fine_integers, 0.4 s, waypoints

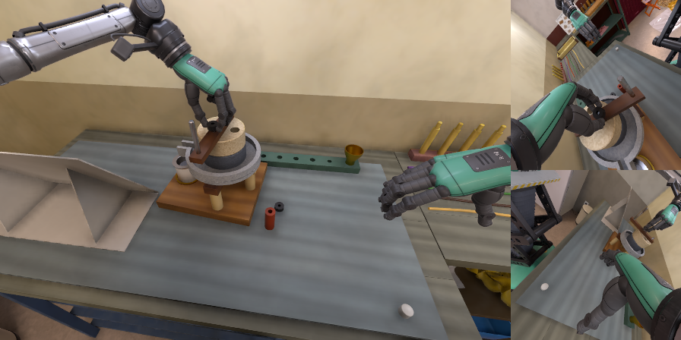R 384 -245 216, 0 0 -100, -1 100 0, 96, tips 15 -27 114, 21 120 115, 4 120 116, -13 121 113, -28 117 92. L 550 170 267, 1 0 -100, 13 99 0, 20, tips 15 -30 125, 24 -65 126, 6 -64 125, -10 -43 56, -22 -41 51. Base. Head 8 38. Camera 125 12 538, 72 11 -68, 14 -99 -1
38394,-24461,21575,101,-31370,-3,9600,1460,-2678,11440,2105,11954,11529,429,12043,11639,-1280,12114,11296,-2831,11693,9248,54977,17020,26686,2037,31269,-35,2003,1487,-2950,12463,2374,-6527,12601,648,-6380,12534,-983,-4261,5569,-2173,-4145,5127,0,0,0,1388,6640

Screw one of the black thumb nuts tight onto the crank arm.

38327,-24442,21574,101,-31370,-7,9600,1461,-2763,11381,2109,12001,11528,429,12083,11607,-1286,12130,11288,-2854,11751,9215,54815,17015,26669,1116,31390,56,2737,1496,-2488,12462,2290,-6955,12598,649,-6813,12527,-994,-4240,5576,-2134,-4145,5132,-15,7,-1,1364,6623
